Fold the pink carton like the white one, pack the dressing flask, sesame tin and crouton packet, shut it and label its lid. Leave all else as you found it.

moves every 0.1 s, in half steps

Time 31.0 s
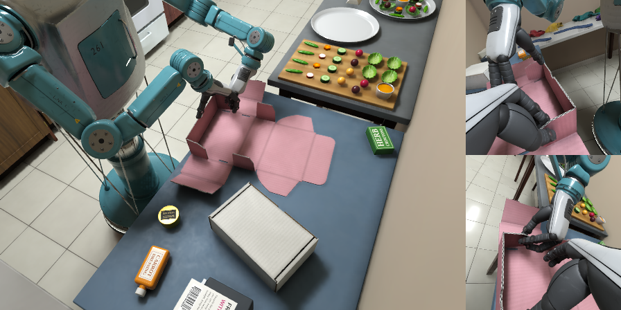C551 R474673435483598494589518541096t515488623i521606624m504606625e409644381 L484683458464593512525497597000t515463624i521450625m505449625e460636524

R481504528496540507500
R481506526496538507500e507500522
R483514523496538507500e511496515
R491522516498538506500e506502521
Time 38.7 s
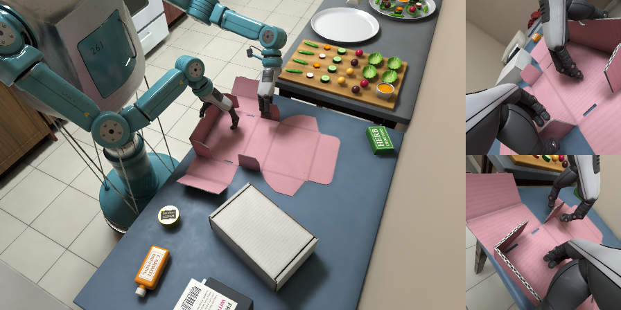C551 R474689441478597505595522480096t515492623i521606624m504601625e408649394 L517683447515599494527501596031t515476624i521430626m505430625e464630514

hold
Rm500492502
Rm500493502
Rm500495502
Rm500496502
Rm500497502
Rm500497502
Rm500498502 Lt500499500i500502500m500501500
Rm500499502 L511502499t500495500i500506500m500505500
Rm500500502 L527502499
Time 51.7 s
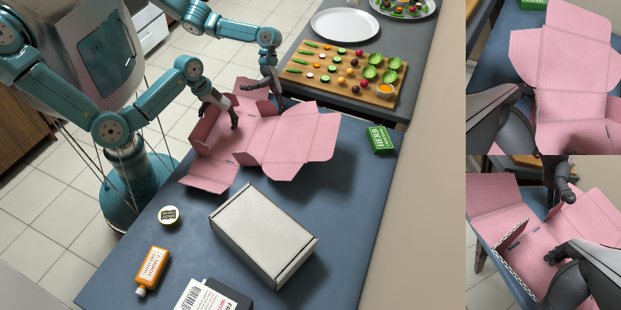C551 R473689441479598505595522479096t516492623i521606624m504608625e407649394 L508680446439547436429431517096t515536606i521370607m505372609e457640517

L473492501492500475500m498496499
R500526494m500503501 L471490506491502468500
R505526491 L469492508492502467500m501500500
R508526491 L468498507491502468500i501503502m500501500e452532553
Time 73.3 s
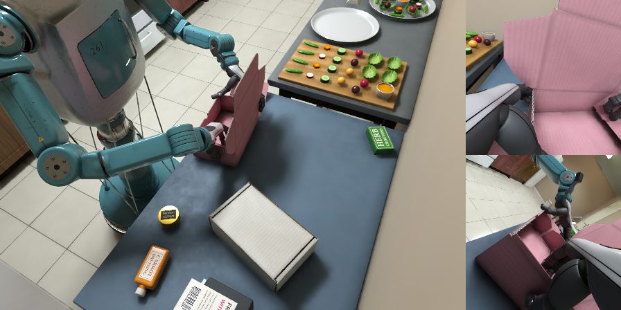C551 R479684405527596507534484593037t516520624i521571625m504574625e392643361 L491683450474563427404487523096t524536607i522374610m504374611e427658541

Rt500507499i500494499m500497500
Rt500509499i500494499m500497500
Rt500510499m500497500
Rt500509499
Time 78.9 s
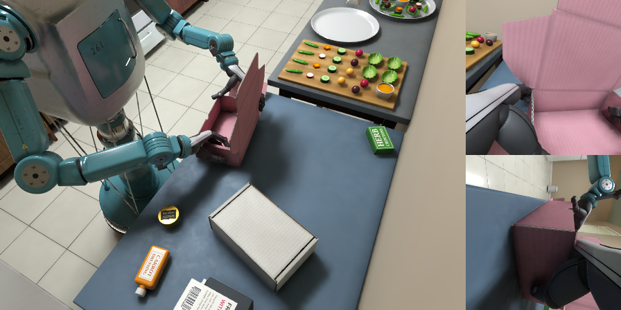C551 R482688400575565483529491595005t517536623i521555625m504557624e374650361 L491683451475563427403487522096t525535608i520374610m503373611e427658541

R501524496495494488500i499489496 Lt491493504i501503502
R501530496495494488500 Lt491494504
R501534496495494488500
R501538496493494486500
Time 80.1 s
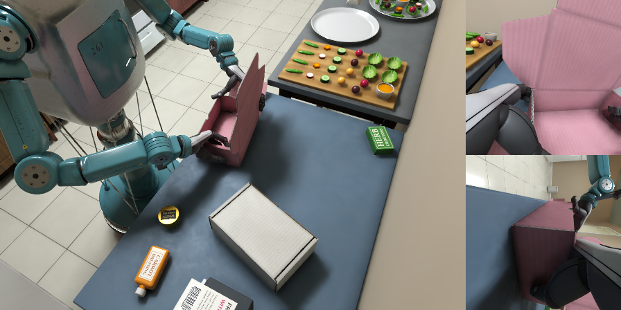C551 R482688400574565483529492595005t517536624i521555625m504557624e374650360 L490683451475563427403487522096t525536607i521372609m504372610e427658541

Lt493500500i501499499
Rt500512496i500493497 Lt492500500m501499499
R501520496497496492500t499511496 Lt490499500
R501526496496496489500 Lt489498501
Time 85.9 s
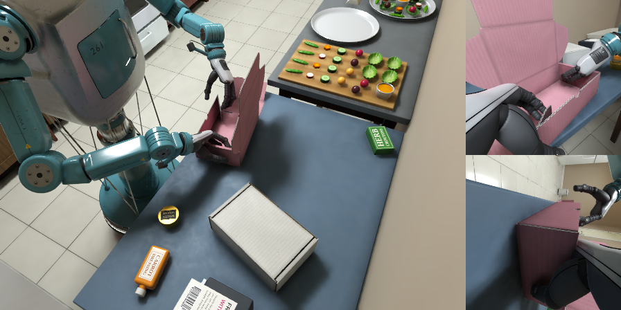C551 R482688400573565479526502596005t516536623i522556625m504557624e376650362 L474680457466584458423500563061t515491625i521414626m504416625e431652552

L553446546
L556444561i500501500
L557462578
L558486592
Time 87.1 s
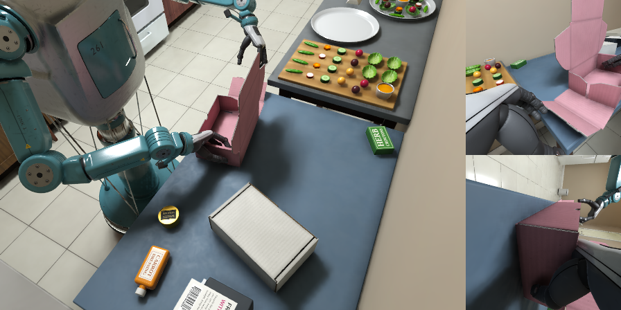C551 R482688400573565479526502596005t516536623i522556625m504557624e376650362 L501678501466584457423501563061t515491625i522415626m504415625e435637568

hold
hold
hold
L498524487
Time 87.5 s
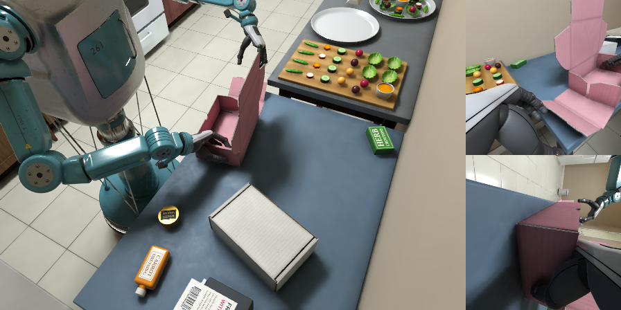C551 R482688400573565479526502596005t516536623i522556625m504557624e376650362 L501679501466584458423501563061t515491625i522415626m504415625e435637568

L494546476
L491558471
L491552468
L487526457
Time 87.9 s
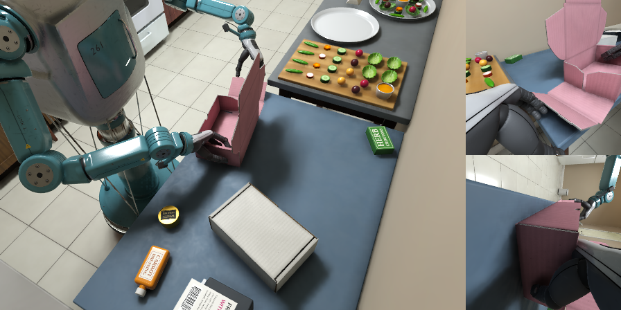C551 R482688400573565479526502596005t516536623i522556625m504557624e376650362 L498689495466584458423500563061t515491625i521415626m504415625e434641564

L485496447
L491470450501508498500
L494456458501516498500
L499448462504524495500i499500500
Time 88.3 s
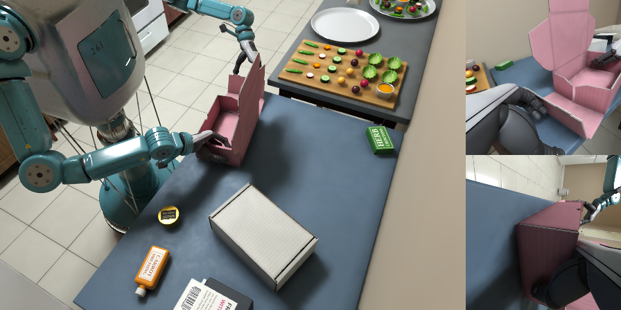C551 R482688400573565479526502596005t516536623i522556625m504557624e376650362 L496683485464585461428501569061t515491625i521416626m504415625e437642561

L499448462505530494500
L500448457507536492500
L498452453508538491500
L496462446508538488500i501498500
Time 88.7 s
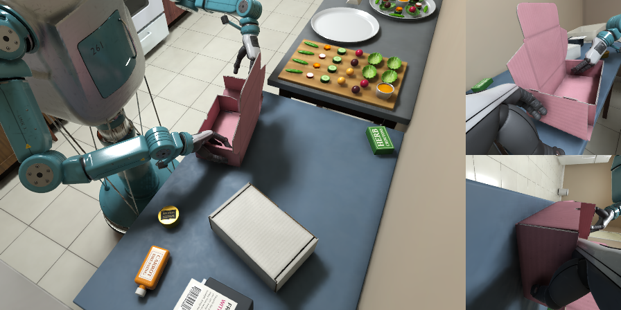C551 R482688400573565479526502596005t516536623i522556625m504557624e376650362 L495672477462589476448500585060t515491625i520416626m504415625e446639555

L493472441507536485500
L491482437509534484500i502498500
L491488434507534482500
L491496434507534482500i501498500
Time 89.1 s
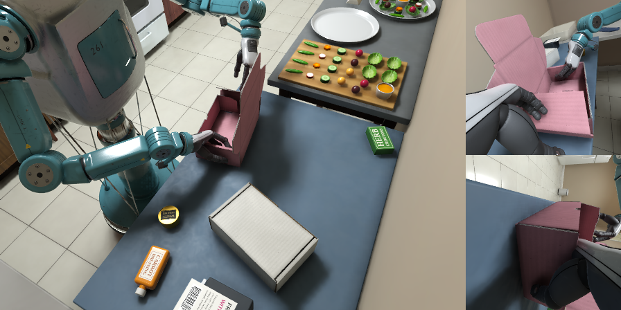C551 R482688400573565479526502596005t516536623i522556625m504557624e376650362 L493668464468594490471500596061t515491625i522416626m504415625e454637544

L491504434504534483500i501498499
L491514442503534481500
L496520452501532480500
L499524465497532479500i499500501
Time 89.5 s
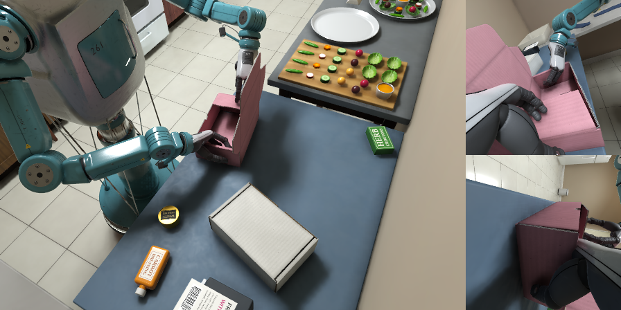C551 R482688400573565479526502596005t516536623i522556625m504557624e376650362 L492671453481598498495501600060t515491625i522414625m504418625e459636533

L501528474491532479500i499501501m500496501
L504530483484528481500
L508530491479524485500m500496501
L510524495479520487500
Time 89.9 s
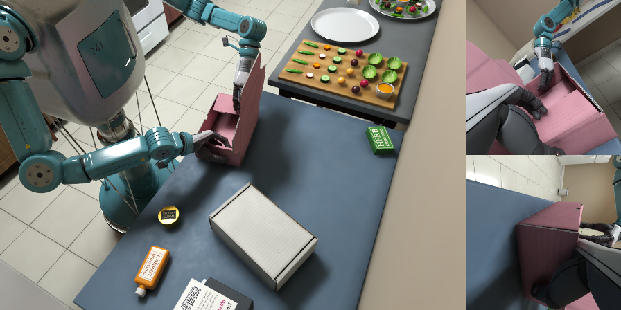C551 R482688400573565479526502596005t516536623i522556625m504557624e376650362 L493676450493599489516512598062t515491625i521415626m504414626e457639530

L508518497484514491500m500498500
hold
L504506498497502500500
L503504500
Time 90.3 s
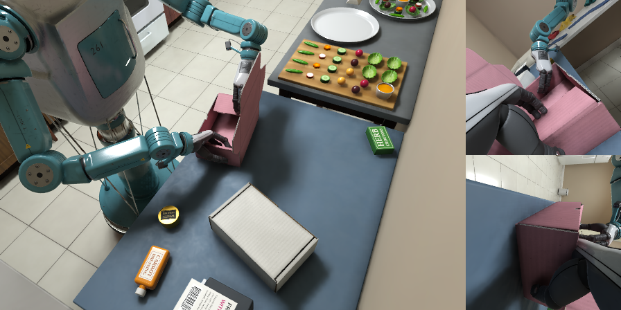C551 R482688400573565479526502596005t516536623i522556625m504557624e376650362 L494678449495598483521518596062t515491625i521415626m504413625e456640530

Lm500501500
L503504500501500498500t500498500i500502500m500502500
L501508498501502496500t500492500i500508500m500508500
L501514498498504493500t500489500i500511500m500512500
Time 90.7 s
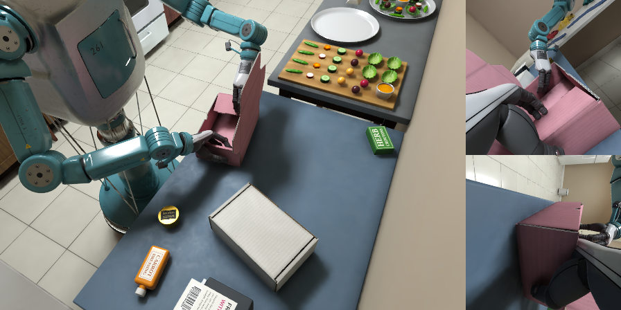C551 R482688400573565479526502596005t516536623i522556625m504557624e376650362 L494679449497598483522517596054t515488625i521419626m504417625e456640530

L501516498498504493500t500495500i500506500m500508500
L501516498498504490500t500495499m500500499
L504518498497504485500
L504520501496502480500t501492499i500504499m500501500
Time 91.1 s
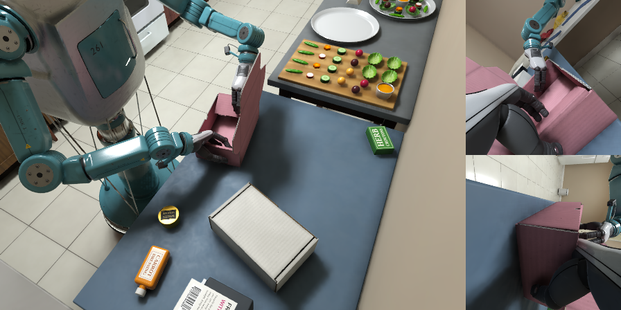C551 R482688400573565479526502596005t516536623i522556625m504557624e376650362 L495682449505598481527517595047t515483624i521423626m504419625e454642531

L506520502495502478500t500494499
L505518504495502478500t500495500
L504514501t500495500i499504500m500503500
L504508498500500494500t500495500i499504500
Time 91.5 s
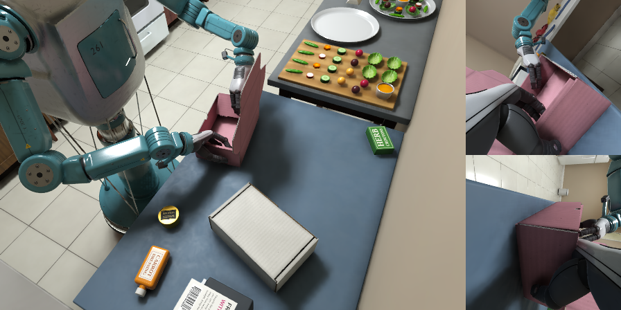C551 R482688400573565479526502596005t516536623i522556625m504557624e376650362 L495684450517596478530516594040t515479624i521426625m504423625e451644535

L504504498t500495500i500505500m500503500
Lt500493499i500505499m500503499
Lt500492499i500506499m500504499
Lt500490498i500507499
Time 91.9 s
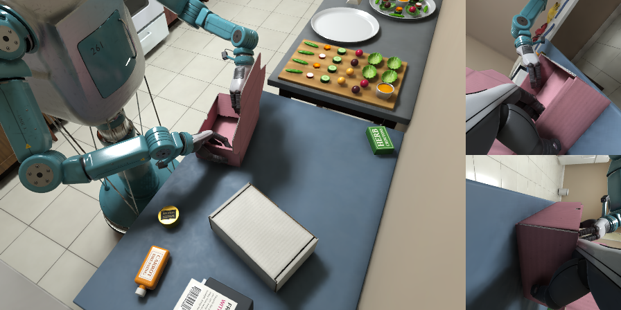C551 R482688400573565478526502596005t516536623i522556625m504557624e376650362 L496684450518596479529516594035t516478624i521429625m504427624e451644535

Lt500489498m500503500
hold
L501502496498500499500t500488498i500506499m500502500
L501508498496500489500t500487498m500502500
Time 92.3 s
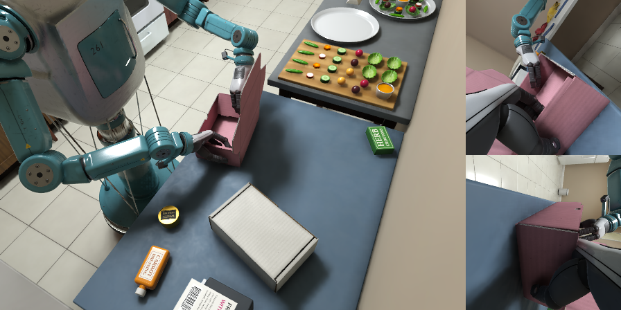C551 R482688400573565478526502596005t516536623i522556625m504557624e376650362 L496685450519596478529515594030t515476624i521432625m504430624e451644535

L504514501494500479500t500485497i499507499m500503500
L504518501494500476500t501484496i499508498m500504499
L504518501492500475500t501485496i499508498m500504499
L503518503495498475500t501485496i500509497m500504499
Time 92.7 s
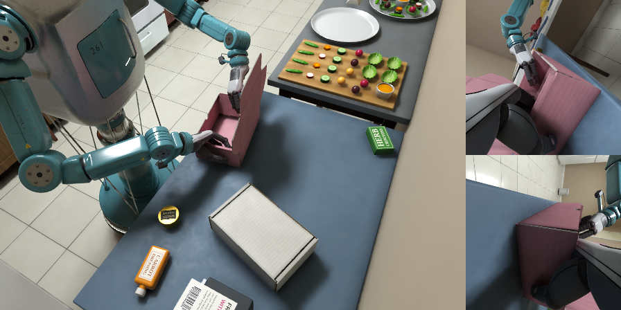C551 R482688400573565478527502596005t516536623i522556625m504556624e376650362 L497686451536590474532514594020t515470622i521435624m504434624e447646540

L505518504495498475500i500510498
L507520504495498475500t502486496i500511497m500503499
L507520504495498475500t502486496i499512497
L506522505498498475500t503486496i499513496m500503499
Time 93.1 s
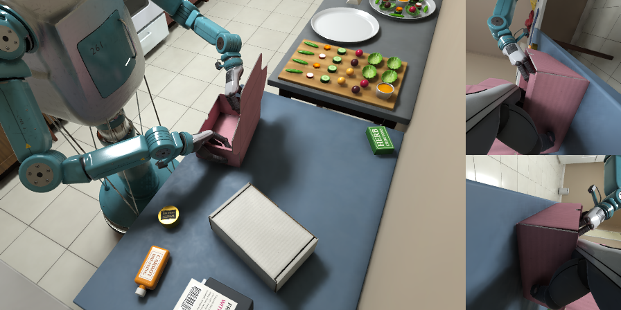C551 R482688400573565478527502596005t516536623i522556625m504556624e376650362 L497688452552581472533512594013t514465621i521437624m504436623e442649544

L508522507498498477500t503486496i499513496m500503499
L509522505499498483500t504486496i500514496m500504499
L509522502499498489500t504486496i500514496m500505499
L508522499499500492500t504486495i499514495m500505499
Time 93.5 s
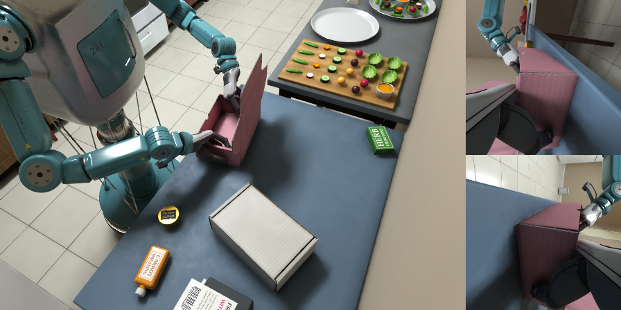C551 R482688400573565478527502596005t516536623i522556625m504556624e376651362 L498689453561574471533510594005t514461621i521442623m504440622e438651546

L508524499499500492500t504485495i499513495m500505499
L508526499501500493500t504481493i499512496
L508528499501500493500t504480492i500513496
Lt504479491i499514495m500505499
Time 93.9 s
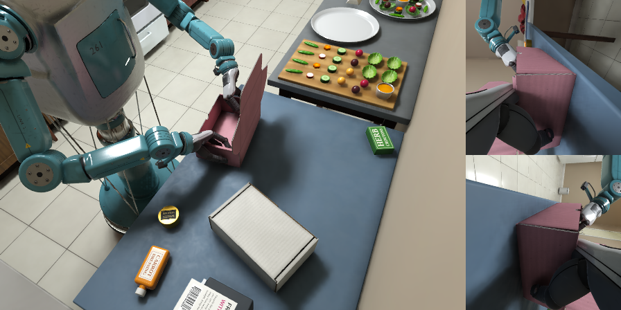C551 R482688400573565478527503596005t516536623i522556625m504556624e376650362 L498689453564571471532509594004t514460621i521443623m504441622e437651546

Lt504478490i499515494
hold
L508528499500502494500t505476489i499516493m501506498
hold
Lt505475488i500517493
L510530498t505476489i501516493
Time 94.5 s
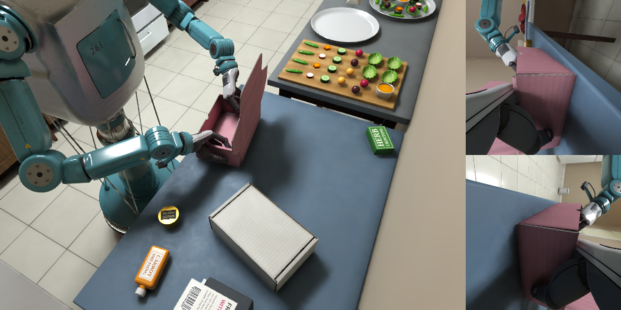C551 R482688400573565478527503596005t516536623i522556625m504556624e376651362 L498689453564571471532510594003t514460621i522443623m505441623e437651546

L514532496t504483493i500511496m500503499
L517534493t503487495i498508497m499501499
L514534493501504490500t503491497i498506498m499500500
R500520500 L511532496497504485500t503493498i499505498
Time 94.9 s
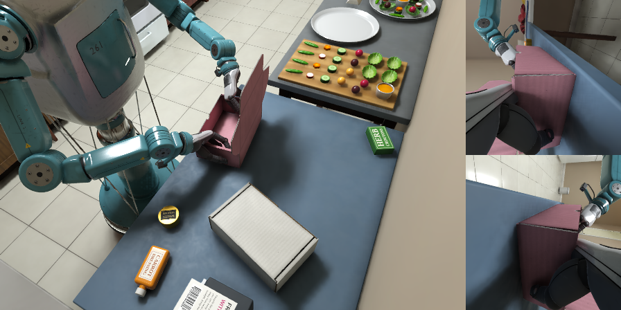C551 R482688400573565477528503596005t516535623i522555625m504556624e376651363 L500689452565570470533509594005t514462622i521443624m504440623e437651545

L511530496496504480500t502494499i499503499m500499501
L510530498496504480500t502495499
L508530499t501495499i500502500
Lt500495499i500501500
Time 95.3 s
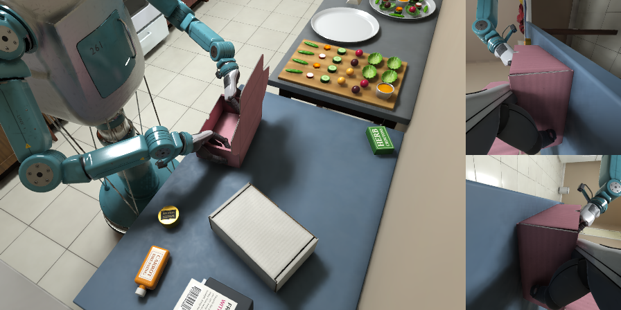C551 R482688400573565477528503596005t516535623i522555625m504556624e376651363 L500689451568566468534510594007t516463623i520443624m504440624e437652546

L507530501499504489500m500499500
Li500503499m500501500
hold
R503518500t501512497i499492497 L507528501t500492498i500504499
R511514496t501513496 L515522497499502492500t500489496i500506498m500502499
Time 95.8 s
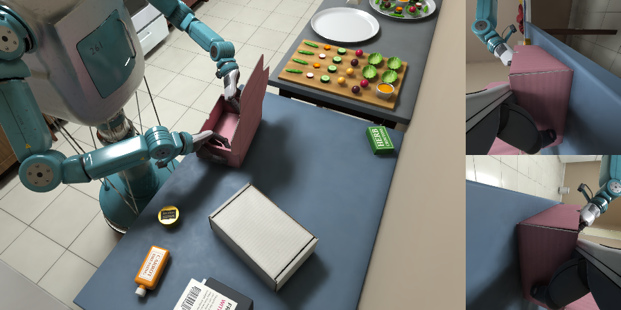C551 R482688400573565477528503596005t516535623i521555625m504556624e376651363 L500689451569566468534509593007t516463623i521443624m504440624e437651546

R521508491498498499500i499491497 L525514492500502494500
R529502488 L530506486498502496500t500489496i500507498m500502499
R528498489500500497500 L527500487497502497500
R515498495 L515498492
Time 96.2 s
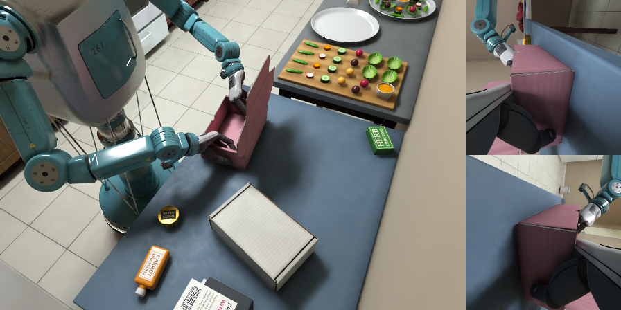C551 R486688398572565477528503596005t517536623i521556625m504556624e380650362 L505689450568567469534509594006t516463623i521443624m504441624e440651543

hold
Lt500488496
hold
hold
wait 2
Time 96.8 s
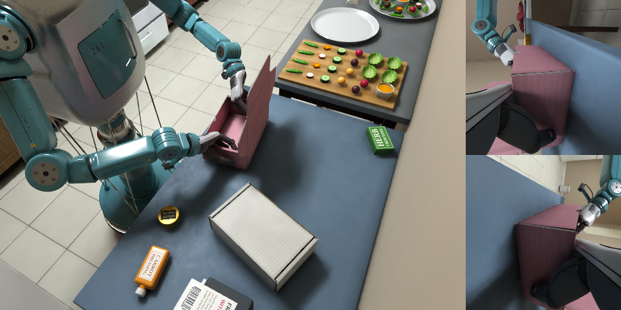C551 R487688398573565476528503596005t517536623i521555625m504556624e380650362 L506688449568566468534510593006t516463623i521443624m504441624e440650543

R500502503
hold
Lt501488496m500502500
Rt499513496
Rt499512496
Rt500506498i500496498m500499500 Lt500494498i500503499m500501499
Rt501500500i500501500m500501500 Lt499500500i500499500m500500499
Rt500499500 Lt500501500m500499500
Rt500499500i500502500m500502500 Lt500501500i500498500m500498500
Rt500499500i500502500m500503500 Lt500502500i500498500m500497500
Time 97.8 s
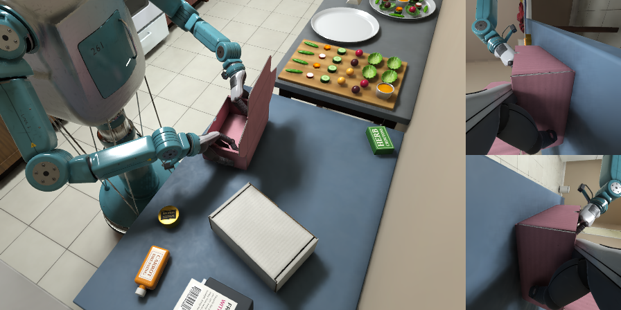C551 R487688398573565477528503596009t517533624i521557625m504557624e380650363 L506688449568566468535510593009t516465624i521442625m504440624e440650543

R500502500500500500500t500498499i500504500m500504500 Lt500503500i500496500m500496500
Rt499490500i500512500m500510501 Lt499511500i500489501m500490501
Rt498482500i500516500m500515501 Lt499516500i500484500m500484501
Rt499481500i500519500m500518501 Lt499520500i500481500m500481501
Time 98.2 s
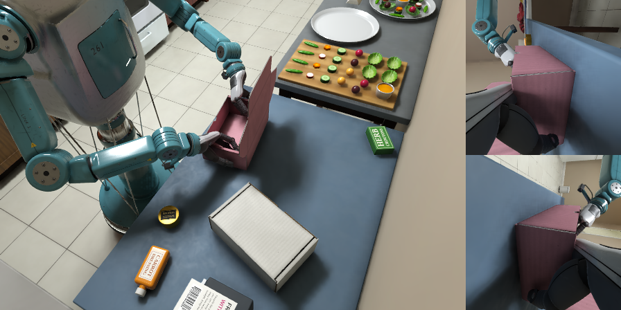C551 R487688398573565477528503596027t516525624i521567625m504566624e380650363 L506688449568565468535510593028t516474624i521432625m504431625e440650543

Rt499481500i500519500m500519501 Lt500520500i500480500m500480500
Rt500482500i500519500m500520500 Lm500488500
Rt500488500m500514500
hold
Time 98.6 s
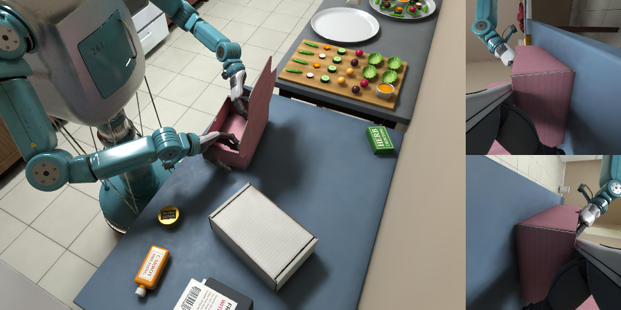C551 R487688398573565477528503596071t515503624i521590625m504590625e380650363 L506688449568566468535510593065t515493624i521413625m504412625e440650543

Rt500498500
hold
hold
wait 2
R500490500505500510500 L500490500503500508500
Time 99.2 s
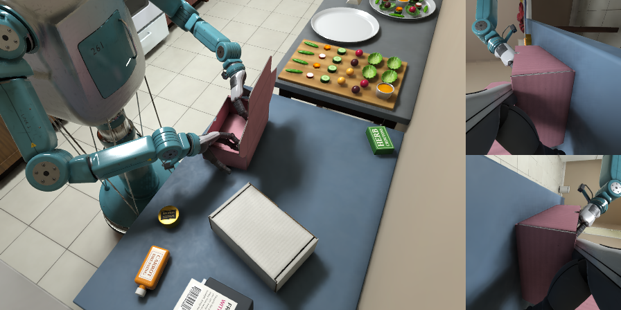C551 R487688398572566477528503596076t515501624i521592625m504592625e380650363 L506688449568566468535510593067t515494624i521412625m504412625e440650543

R498472499512504523500 L499470502512500523500
R498456499515506531500 L502454501515500531500
R497454500517506536500 L502452501517502536500
R500456500517506536500 L500454500517502536500
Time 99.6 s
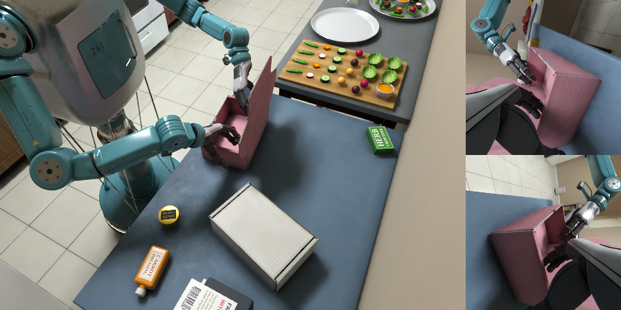C551 R486680398554582483531499595076t515501624i521592625m504592625e386645360 L505680450550583476533507594067t516494624i521412625m504412625e448645541

R501456498517506536500 L500454500517500536500
R500458497518506534500 L500458506514498536500
R497462495517508533500 L503460515513496535500
R493470486515514529500 L504466535508488531500
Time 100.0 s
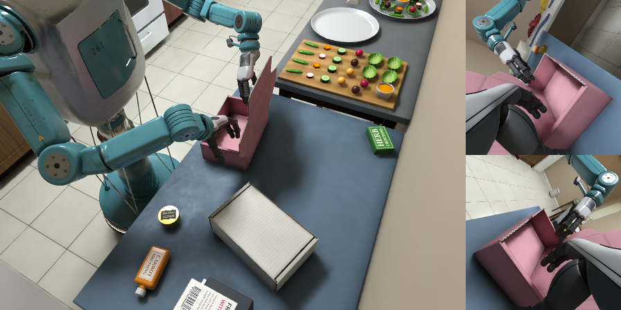C551 R484672398532594491537496593076t515501624i521592625m504592625e395640360 L504671452528595485530506595067t516494624i521412625m504412625e456638536

R488478474511520520500 L506474561502478525500
R483484464510524513500 L508482583497470521500
R480490459508528509500 L508486592496466517500
R480492456506530508500 L508488594494466516500
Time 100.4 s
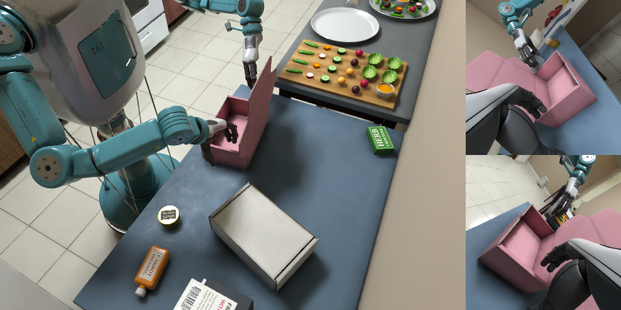C551 R480669390521598493554494584076t515501624i521592625m504592625e393638356 L505668470517598488507511599067t516494624i521412625m504412625e454636547

R480494453506530508500e471502485 L510490596494466516500
R480494453506530508500 L510488596496464517500
R478494455506528508500 L510488596496464517500
R480494453505528510500 L510488596493464518500
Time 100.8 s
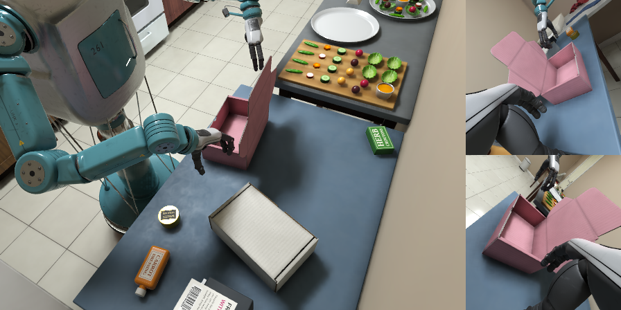C551 R476668380513599494571494570076t515501624i521592625m504592625e387638353 L507665490507599487479514597067t516494624i521412625m504412625e447633561

R480494453505530510500 L510488596493464518500
R478494455506530508500 L510488596496466517500
R478494455506530508500 L508488594496466517500
R480492453505530507500 L509488597496464517500
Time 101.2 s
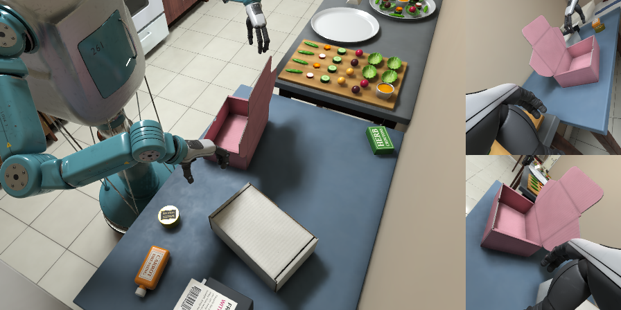C551 R471666371506600497585497552076t515501624i521592625m504592625e381636349 L509662510499599483454514587067t516494624i521412625m504412625e440627573

R480492453506530508500 L509488597496464517500
R481494457506528508500 L508490589494468516500
R483496462505524507500 L507492577495472515500
R488496474502516504500 L507494553498480509500
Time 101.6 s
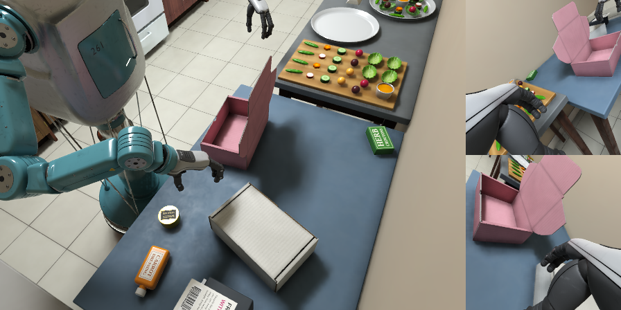C551 R467665362501600500594499535076t515501624i521592625m504592625e376635346 L510660528492597479434511574067t516494624i521412625m504412625e433620581

R495498488500506503500 L503496524
hold
R502500501 L500502500
hold
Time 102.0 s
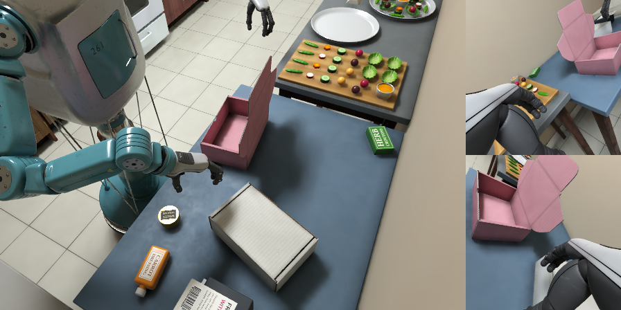C551 R466665362500600500594500534076t515501624i521592625m504592625e376634346 L510660530492597478432511573067t516494624i521412625m504412625e432619582

B501501496
B504504487
B508509475
B513514462
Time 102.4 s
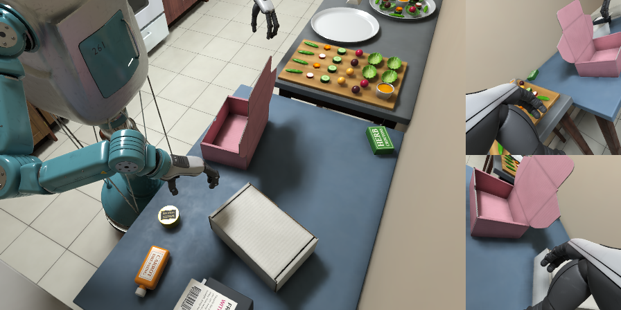C551 R464665358500600500596500529076t515501624i521592625m504592625e373634347 L516660523491597479436511576067t516494624i521412625m504412625e439619581

B517517451
B520520441
B522522434
B524524429
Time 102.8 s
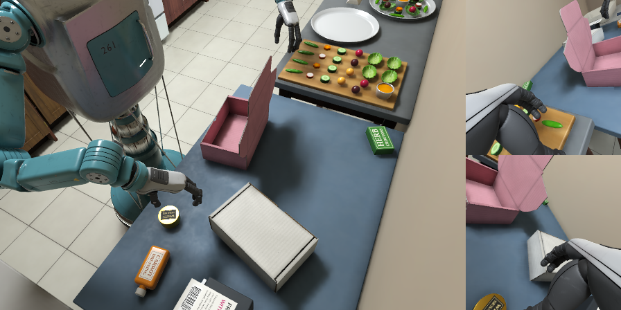C551 R453665347500600500599500511076t515501624i521592625m504592625e363634353 L536660500487597481452510587067t516494624i521412625m504412625e468619571

L500500500 B525525426
B526526424
B525525426
B524523430
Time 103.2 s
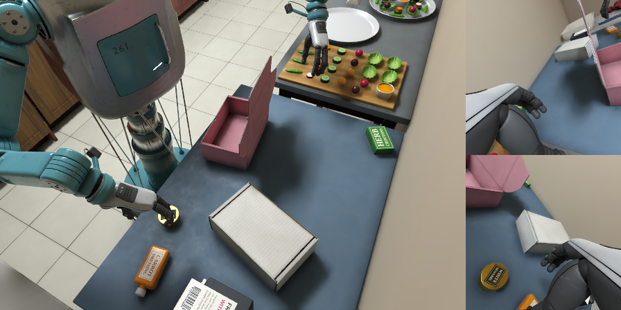C551 R438665337500600500599500488076t515501624i521592625m504592625e351634363 L553660467483597485473510596067t516494624i521412625m504412625e503619552

B522521436
B519519444
B515516453
B511512464
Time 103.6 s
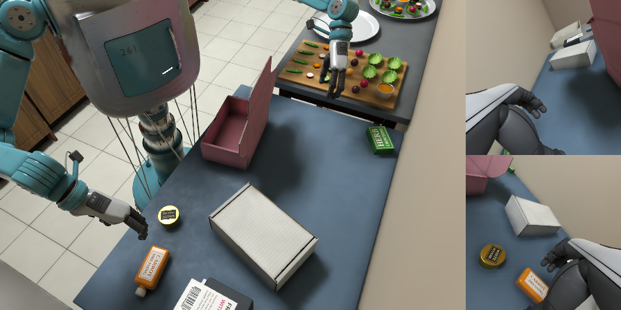C551 R426665331500600500596500472076t515501624i521592625m504592625e344634372 L560660441481597488488510599067t516494624i521412625m504412625e527619532

B508508477
B504504490
hold
hold
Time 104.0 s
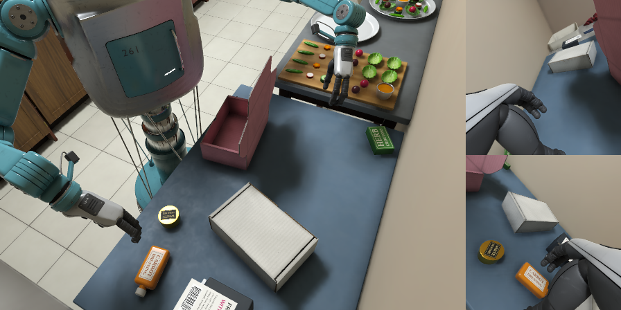C551 R424665331500600500595500469076t515501624i521592625m504592625e343634374 L561660437481597488491510599067t516494624i521412625m504412625e532619526

hold
hold
hold
hold
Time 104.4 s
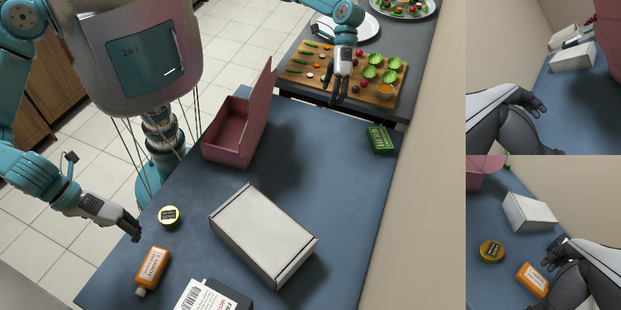C551 R424665331500600500595500470076t515501624i521592625m504592625e343634374 L561660437481597488491511599067t516494624i521412625m504412625e532619526

R525510477 L516502503499484502500
R548522457 L533504505499468504500
R549528458 L541504504499460504500
R533528471 L541504504497460503500
